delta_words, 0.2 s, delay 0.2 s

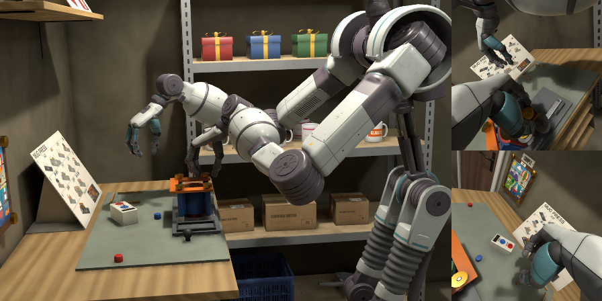R -297 404 1871, 0 100 0, -86 0 -51, 34, tips 21 31 153, 34 85 155, 9 85 155. L -83 470 1814, -4 100 0, 96 4 -28, 38, tips 21 -29 154, 33 -88 155, 9 -88 154. Base. Camera 623, -1 22 98, 100 3 0

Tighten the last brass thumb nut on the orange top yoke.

R left 1 away 1 open 1t500500500i500500500m500500500 L left 1 down 1 away 1 tipaway 0t500501500i500499500m500500500 B500500500
